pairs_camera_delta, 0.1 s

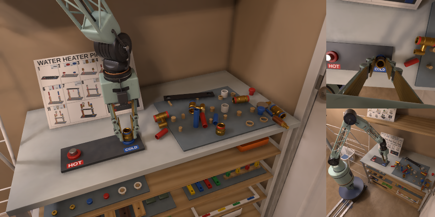R -136 92 896, 4 83 56, 96 -19 21, 37. Base. Camera 623, -4 -83 -55

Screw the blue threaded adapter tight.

position x=+1 y=-1 z=+1 rotation rx=+0.6 ry=+17.7 rz=+11.3 grip=-7 | base forward=+0 left=+0 turn_left=+0.0
